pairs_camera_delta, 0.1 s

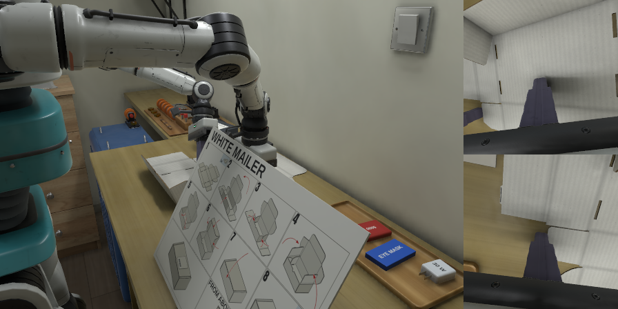R 60 122 965, 3 93 37, -46 -32 83, 0. L -87 68 1095, 0 99 -14, -44 12 89, 0. Base. Camera 494, -3 -92 -38

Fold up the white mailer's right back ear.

R: position x=-2 y=-10 z=+1 rotation rx=+4.3 ry=-0.9 rz=+1.8 | L: position x=-4 y=+8 z=+2 rotation rx=+0.1 ry=-0.1 rz=+0.8 | base forward=+0 left=+0 turn_left=+0.0
